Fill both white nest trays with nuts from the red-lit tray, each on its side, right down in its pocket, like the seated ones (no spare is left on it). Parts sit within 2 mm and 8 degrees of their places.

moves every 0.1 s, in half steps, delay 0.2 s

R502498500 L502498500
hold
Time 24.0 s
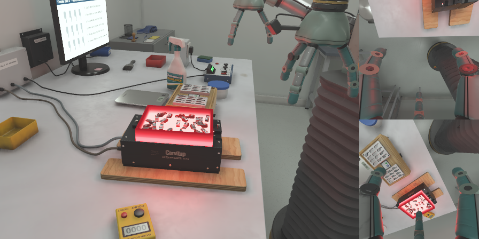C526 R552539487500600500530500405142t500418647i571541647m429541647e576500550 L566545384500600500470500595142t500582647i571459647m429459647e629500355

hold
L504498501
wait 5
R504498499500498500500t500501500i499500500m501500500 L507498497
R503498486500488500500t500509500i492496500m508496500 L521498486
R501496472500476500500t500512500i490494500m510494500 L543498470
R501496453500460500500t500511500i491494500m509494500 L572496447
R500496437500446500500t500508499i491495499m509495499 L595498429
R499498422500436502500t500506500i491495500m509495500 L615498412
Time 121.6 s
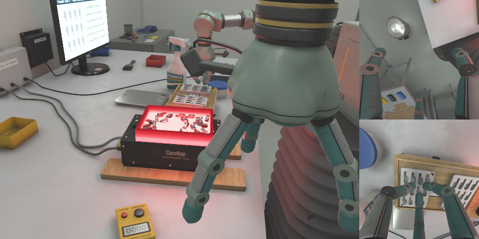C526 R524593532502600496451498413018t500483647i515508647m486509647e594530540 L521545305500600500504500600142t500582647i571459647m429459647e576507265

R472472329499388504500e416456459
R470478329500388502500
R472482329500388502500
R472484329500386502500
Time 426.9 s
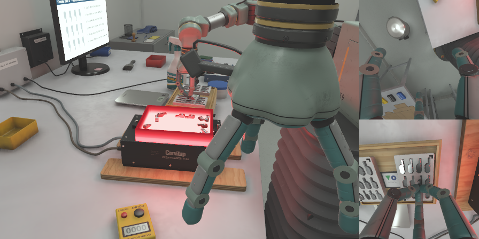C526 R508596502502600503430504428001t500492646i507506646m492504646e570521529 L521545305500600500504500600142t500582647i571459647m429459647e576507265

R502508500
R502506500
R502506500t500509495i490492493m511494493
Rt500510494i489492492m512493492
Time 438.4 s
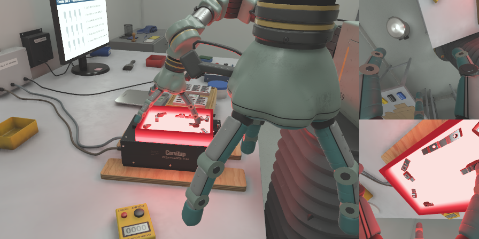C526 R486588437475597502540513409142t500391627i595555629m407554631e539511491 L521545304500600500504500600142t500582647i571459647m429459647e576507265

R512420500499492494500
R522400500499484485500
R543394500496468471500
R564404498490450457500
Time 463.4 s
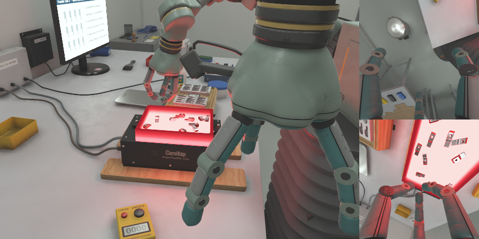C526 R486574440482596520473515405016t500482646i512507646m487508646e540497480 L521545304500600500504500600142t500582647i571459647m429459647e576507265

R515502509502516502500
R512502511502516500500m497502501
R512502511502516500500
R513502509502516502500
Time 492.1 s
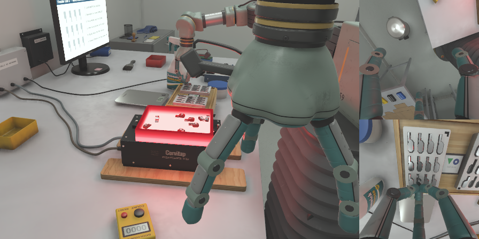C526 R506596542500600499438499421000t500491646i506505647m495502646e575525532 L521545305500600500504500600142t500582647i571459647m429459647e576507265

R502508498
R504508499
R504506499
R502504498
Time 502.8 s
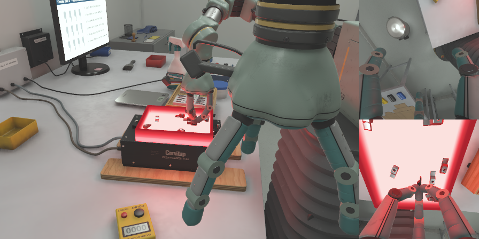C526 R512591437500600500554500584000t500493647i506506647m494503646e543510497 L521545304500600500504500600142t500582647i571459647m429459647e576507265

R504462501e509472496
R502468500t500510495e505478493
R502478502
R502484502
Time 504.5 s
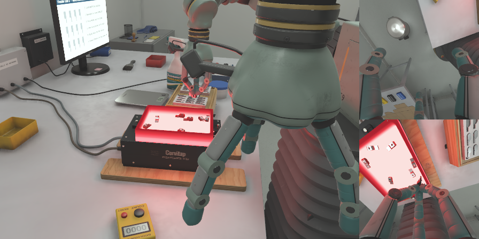C526 R512572451500600500592500539000t500493647i506506647m494503646e553501505 L521545304500600500504500600142t500582647i571459647m429459647e576507265

R498492593500618500500
R498498593500618500500e541512543
R498502593502618500500
R500506594502618500500
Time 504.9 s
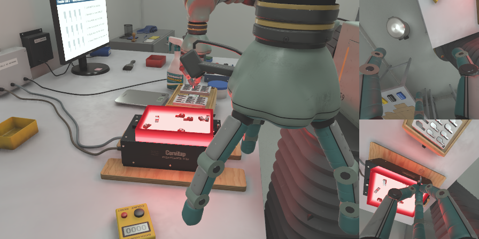C526 R511570466500600499597500474000t500493647i506505648m494503646e561503515 L521545304500600500504500600142t500582647i571459647m429459647e576507265

R500510594500618500500
R498516593500618500500
R498522593500618500500
R498528593500618500500
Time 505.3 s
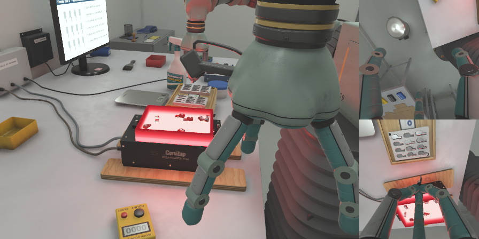C526 R511572481499600500560500420000t500493647i506505647m494503646e568505522 L521545304500600500505500600142t500582647i571459647m429459647e576507265

R498534591500618500500
R498544591500618500500
R499554589500614500500e520540524
R500568582500602500500e514544521
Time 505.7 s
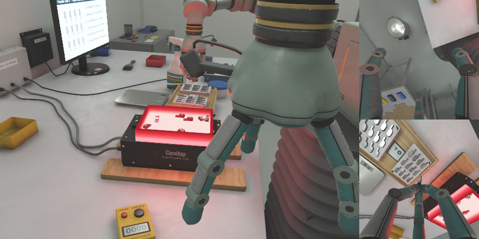C526 R510577496500600500498500400000t500493647i506505647m494503646e573511527 L521545305500600500504500600142t500582647i571459647m429459647e576507265

R501574569500586500500e509542516
R501572549502562502500e502538511
R501562529502538502500
R502544513502520500500
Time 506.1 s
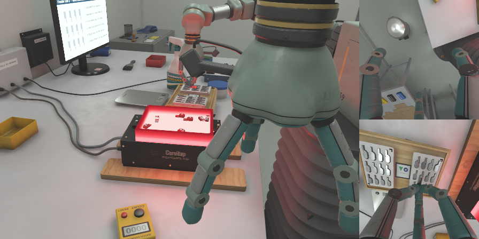C526 R510588509500600500445499416000t500493647i506505647m494503646e576518531 L521545305500600500504500600142t500582647i571459647m429459647e576507265

R503526505500508500500
R502512500
hold
hold
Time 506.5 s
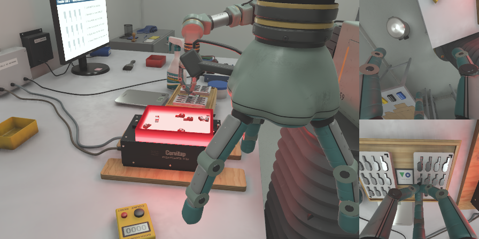C526 R510595512499600500435500424000t500493647i506505647m494503646e576522532 L521545305500600500504500600142t500582647i571459647m429459647e576507265

hold
hold
hold
R502496498
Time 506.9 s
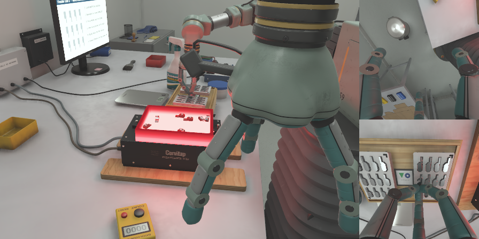C526 R510596512499600500435500424000t500493647i506506647m494503646e576523533 L521545305500600500504500600142t500582647i571459647m429459647e576507265

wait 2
R502498498500494500500
R500500498500486500500
R500500498500480498500
R500498498500480498500
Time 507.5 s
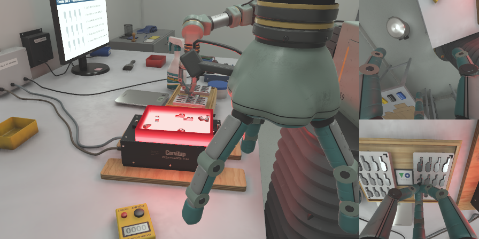C526 R510596512499600500436500423000t500493647i506506647m494503646e576523532 L521545305500600500504500600142t500582647i571459647m429459647e576507265

R502500498500486498500
R502502498
R502504498
R502506498
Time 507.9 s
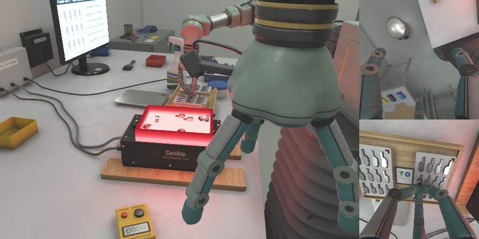C526 R509596511500600500444500417000t500493647i505506647m494503646e576523532 L521545305500600500504500600142t500582647i571459647m429459647e576507265

R502508500
R502508500
R502506500
R502504500
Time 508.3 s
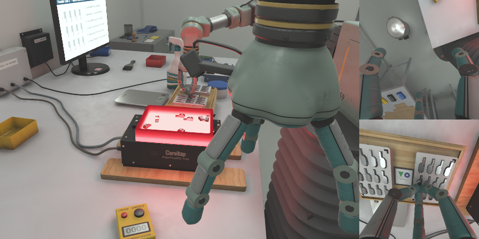C526 R509598511501600500445500417000t500493647i505506647m494503646e575523532 L521545305500600500505500600142t500582647i571459647m429459647e576507265

hold
hold
hold
Ri486490490
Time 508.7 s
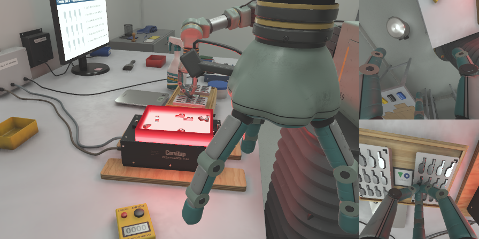C526 R509599511501600500445500417000t500493647i506506647m494503646e575524532 L521545305500600500504500600142t500582647i571459647m429459647e576507265

Rt500507495i491492493m509495494
Rt500500498i500497497m501500498
Rt500494500i506501499m495504500
Rt500494500i507502500m494504501
Ri505502501
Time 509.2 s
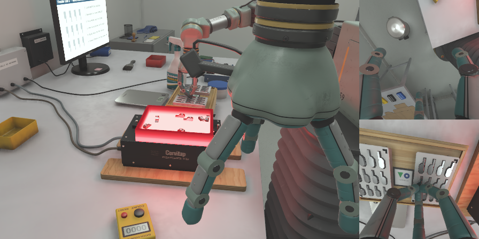C526 R509599511501600500445500417000t500491646i507505646m493503646e575524532 L521545305500600500504500600142t500582647i571459647m429459647e576507265

hold
hold
Rt500497500i503502500m497502500
R502494498
R502490498
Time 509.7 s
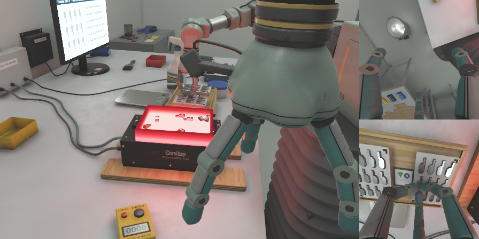C526 R509599511501600500445500417012t500486646i512507647m488507647e575524532 L521545305500600500505500600142t500582647i571459647m429459647e576507265

R502480498
R504468493500494500500
R502448460504470499500
R502432419511442498500
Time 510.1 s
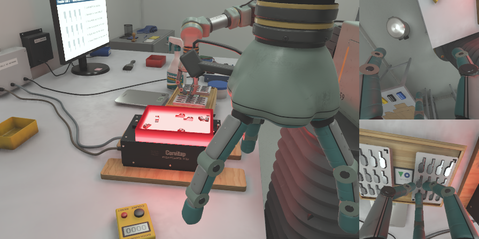C526 R509597511501600500445500417018t500483646i515508647m486508647e575523532 L521545305500600500504500600142t500582647i571459647m429459647e576507265

R499434380517416495500
R500444355522400494500e422432428
R502460343523392488500
R503470340522390484500
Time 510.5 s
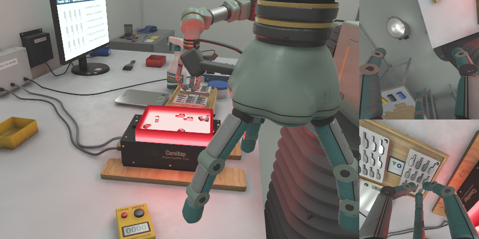C526 R509588498501600506474506404018t500483646i515509647m485508647e571517529 L521545305500600500504500600142t500582647i571459647m429459647e576507265

R503478340522388480500
R503484340521390478500
R503490352519398477500
R503496370517412477500
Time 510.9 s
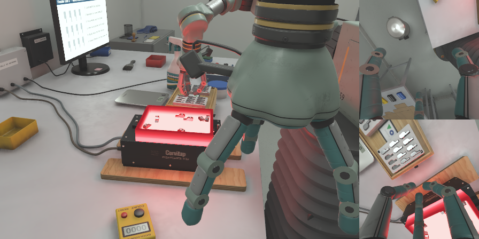C526 R508583473501598520536518409018t500483646i515509647m485508647e556507513 L521545304500600500504500600142t500582647i571459647m429459647e576507265

R504500399514430480500
R503504423509448483500
R503504452506466489500
R501504474503480494500
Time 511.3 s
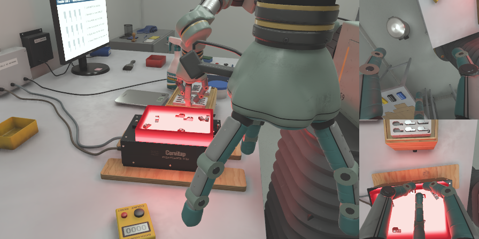C526 R508582452501595531577519439018t500483646i515509647m485508647e544501492 L521545304500600500505500600142t500582647i571459647m429459647e576507265

R502502490
hold
R502500500
hold
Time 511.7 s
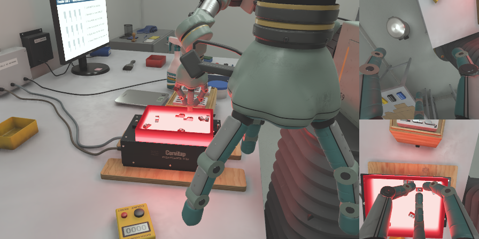C526 R508583447501594533584517449018t500483646i515509647m485508647e540501485 L521545304500600500504500600142t500582647i571459647m429459647e576507265

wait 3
R504498503
R503498505
hold
R503498505
hold
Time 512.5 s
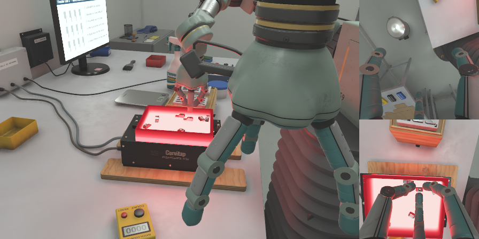C526 R508584447501595533584517449018t500483646i515509647m485508647e540501485 L521545304500600500504500600142t500582647i571459647m429459647e576507265

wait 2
R502518502
R502538502
R502544502500498498500
R502536500
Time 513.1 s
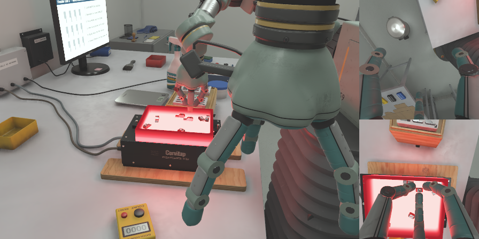C526 R508584448501595533584517449018t500483646i515509647m485508647e540501485 L521545304500600500504500600142t500582647i571459647m429459647e576507265

R502520498
R503508494
R504504493m497502502
R502502492
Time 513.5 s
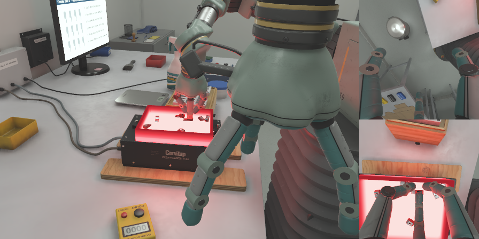C526 R508590447502594533585516449016t500483646i515509647m488507645e538505485 L521545304500600500504500600142t500582647i571459647m429459647e576507265

R502500490m494504503
R502500488m493505504
R502500488m492505504
R502500488m491505504
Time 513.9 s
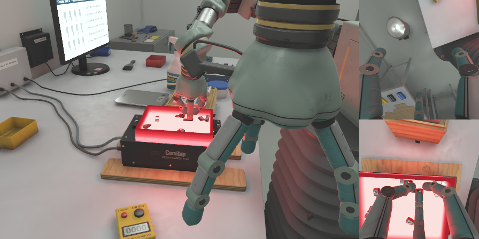C526 R508591446501594533585516449014t500483646i515509647m490506644e538506483 L521545304500600500504500600142t500582647i571459647m429459647e576507265

R502498488m490506504
R502492488m490506505
R502482490m490506505
R501470494498498500500m498501501
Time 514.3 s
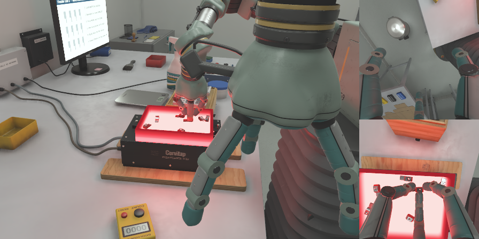C526 R508590444501594533585516449015t500483646i515509647m489507645e537505482 L521545304500600500504500600142t500582647i571459647m429459647e576507265

R502462498494486497500m504498498
R504462501492468490500m505497497
R503470505487442483500
R503478505482420478500
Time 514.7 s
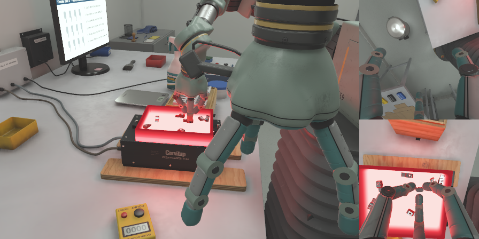C526 R508587442501595532586515451021t500483646i515509647m481511649e537503481 L521545304500600500505500600142t500582647i571459647m429459647e576507265

R501486506478402477500m501499500
R503492507474390477500
R503496507473384480500
R505500507473382482500
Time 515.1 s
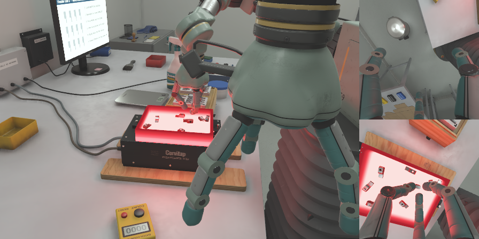C526 R508583442501597524599503487018t500483646i515509647m485509646e540501486 L521545304500600500504500600142t500582647i571459647m429459647e576507265

R503504507476390487500e516514542
R503506507479402492500
R503508505482422497500
R503508505486440499500
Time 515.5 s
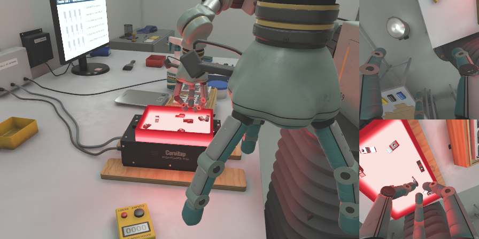C526 R508583443500600509587495549018t500483646i515509647m485508647e544503494 L521545304500600500505500600142t500582647i571459647m429459647e576507265

R504506503492460500500
R502504502496476501500
R502502500498488500500
hold
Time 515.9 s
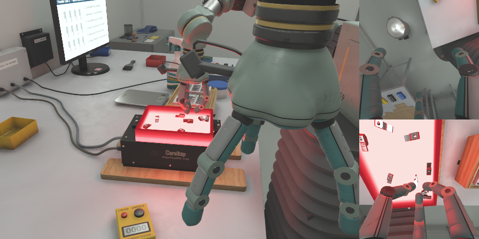C526 R508585443500600501562499578018t500483646i515509647m485508647e546505499 L521545304500600500504500600142t500582647i571459647m429459647e576507265

hold
hold
hold
R483490503498498508500
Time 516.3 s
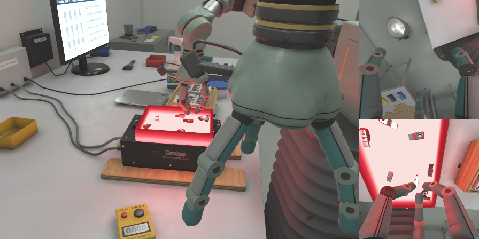C526 R508586443500600500558500582018t500483646i515509647m485508647e546506499 L521545304500600500504500600142t500582647i571459647m429459647e576507265

R462484505499496514500
R429478507499494524500
R407480508502492533500
R396484508501492537500
R398490509501490537500
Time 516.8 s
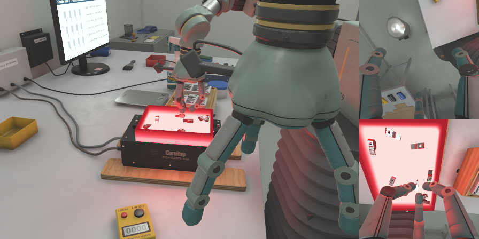C526 R503584443494600500556503583018t500483646i515509647m485508647e546505499 L521545304500600500504500600142t500582647i571459647m429459647e576507265

R415498508502492533500
R435502508501494525500
R460506506501496516500
R477506504500498510500
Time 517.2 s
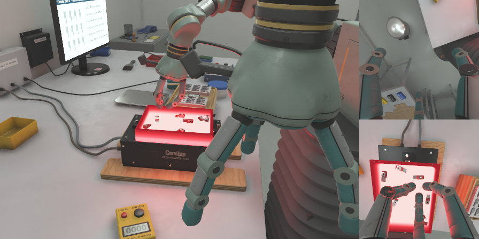C526 R486582444475597500551513585018t500483646i515509647m485508647e544506497 L521545304500600500504500600142t500582647i571459647m429459647e576507265

hold
hold
hold
hold
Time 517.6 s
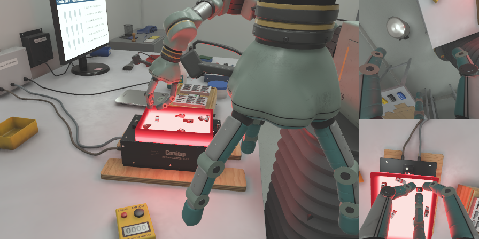C526 R480583445468595500548516586018t500483646i515509647m485508647e543508497 L521545304500600500505500600142t500582647i571459647m429459647e576507265

R504520501500498500500
R504538501
R504544503500498500500
R502534502
R506520503
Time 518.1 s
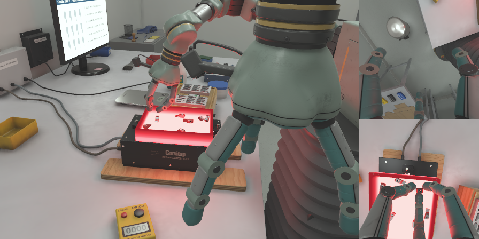C526 R480586445468595500548516586018t500483646i515509647m485508647e542510497 L521545304500600500504500600142t500582647i571459647m429459647e576507265

R510508502
R514504503
R514504503m496502502
R516502503m494503503
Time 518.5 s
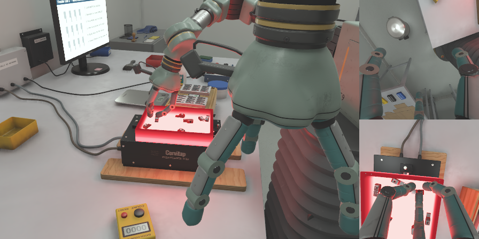C526 R480590445467595500547516587015t500483646i515509647m488507645e542512497 L521545304500600500504500600142t500582647i571459647m429459647e576507265

R516502503m493504503
R518500503m492505504
R516500503m491505504
R518498503m490506504
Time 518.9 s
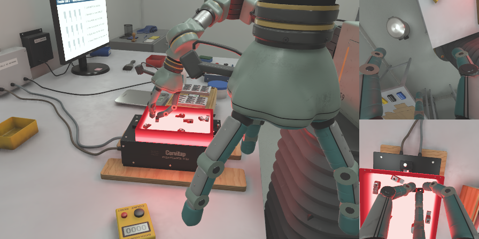C526 R482591445467594500547517587014t500483646i515509647m490506644e542512498 L521545304500600500504500600142t500582647i571459647m429459647e576507265

R516494503m490506505
R514482503m494504503
R510468502500498500500m502499499
R508458502505484497500m505497498
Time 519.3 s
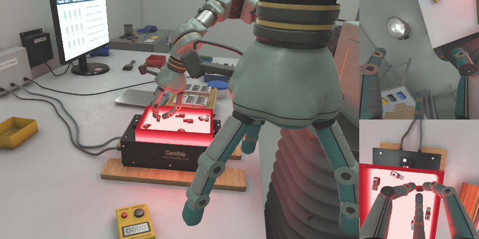C526 R484591445468595500547516587020t500483646i515509647m482510648e543512499 L521545304500600500504500600142t500582647i571459647m429459647e576507265

R504458503509468494500
R502464502517442487500
R500474502524420482500
R498482502527402479500
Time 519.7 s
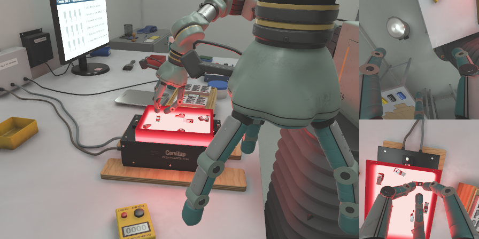C526 R485585445469595500541514590019t500483646i515509647m484509647e545508499 L521545304500600500505500600142t500582647i571459647m429459647e576507265

R498488502525390476500
R498496502521382476500
R498500502517380475500
R498506502513388476500
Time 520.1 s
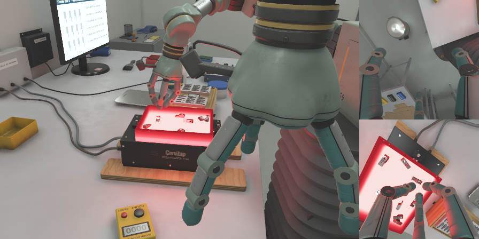C526 R485582445480598500494499600018t500483646i515509647m485509647e543505495 L521545304500600500504500600142t500582647i571459647m429459647e576507265

R498508502508400479500
R500510502505420485500
R500510502502440488500
R502510502502460492500
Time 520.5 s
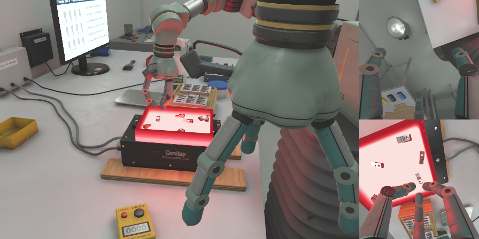C526 R485583445494600500436496577018t500483646i515509647m485509647e540506490 L521545304500600500505500600142t500582647i571459647m429459647e576507265

R502510502501476496500
R504506503500488498500
hold
hold
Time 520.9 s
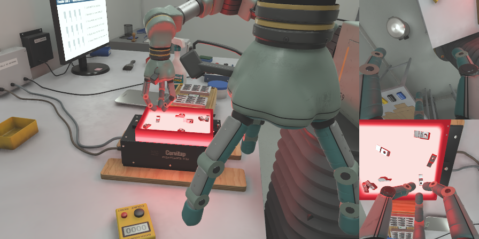C526 R484585445499600500417499556018t500483646i515509647m485509647e539508488 L521545304500600500504500600142t500582647i571459647m429459647e576507265

R502498500
hold
hold
R512492500500518500500
R522488500500538500500
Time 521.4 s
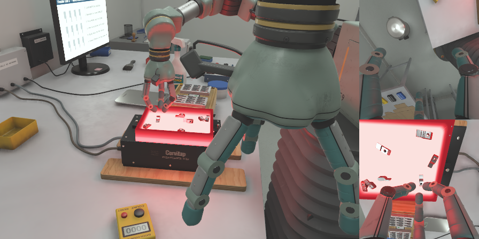C526 R484586445500600500416500554018t500483646i515509647m485509647e538508488 L521545304500600500504500600142t500582647i571459647m429459647e576507265

R537484497500564500500e512482511
R550486495500584500500e515480515
R558490493500602500500e517484520
R565492492498614500500e518484522
